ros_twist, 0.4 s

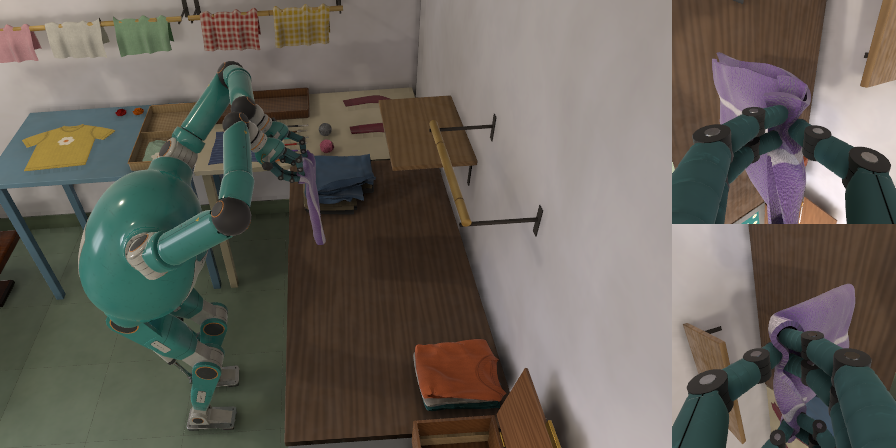R 484 -20 1197, 65 0 -76, -76 -1 -65, 0, tips 0 -8 145, 12 4 147, -12 4 147. L 491 103 1173, 64 -1 -77, 77 0 64, 1, tips 0 12 144, 12 -5 146, -12 -8 144. Base. Camera 565 -1330 2170, 1 74 -67, 100 -6 -5

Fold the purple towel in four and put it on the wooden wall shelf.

right_twist: {linear: {x: -0.023, y: 0.001, z: 0.015}, angular: {x: 0.00, y: -0.07, z: 0.00}}
right_gripper: {position: 0.000}
right_thumb: {thumb_x: 0.000, thumb_y: 0.000, thumb_z: 0.000}
right_index: {index_x: 0.000, index_y: 0.000, index_z: 0.000}
right_middle: {middle_x: 0.000, middle_y: 0.000, middle_z: 0.000}
left_twist: {linear: {x: -0.023, y: -0.001, z: 0.015}, angular: {x: 0.00, y: -0.05, z: 0.00}}
left_gripper: {position: 0.000}
left_thumb: {thumb_x: 0.000, thumb_y: -0.003, thumb_z: 0.001}
left_index: {index_x: 0.000, index_y: 0.000, index_z: 0.000}
left_middle: {middle_x: 0.000, middle_y: 0.000, middle_z: 0.000}
cmd_vel: {linear: {x: 0.000, y: 0.000}, angular: {z: 0.000}}
